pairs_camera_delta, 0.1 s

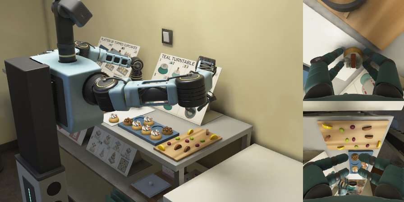R 171 43 1514, -17 82 55, -75 26 -61, 18, tips 19 -17 109, 19 17 109, -19 17 109, -19 -17 109. L -77 10 1981, 1 93 37, 24 -36 90, 46, tips 19 31 131, 19 -31 131, -19 -32 131, -19 31 131. Base. Camera 774, -1 -93 -37

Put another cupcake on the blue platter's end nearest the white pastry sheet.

R: position x=+0 y=+0 z=+0 grip=+1 thumb thumb_x=+0 thumb_y=+0 thumb_z=+0 index index_x=+0 index_y=+0 index_z=+0 middle middle_x=+0 middle_y=+0 middle_z=+0 ring ring_x=+0 ring_y=+0 ring_z=+0 | L: position x=+0 y=+0 z=+0 grip=-7 thumb thumb_x=+0 thumb_y=-5 thumb_z=+0 index index_x=+0 index_y=+5 index_z=+0 middle middle_x=+0 middle_y=+5 middle_z=+0 ring ring_x=+0 ring_y=-5 ring_z=+0 | base forward=+0 left=+0 turn_left=+0.0
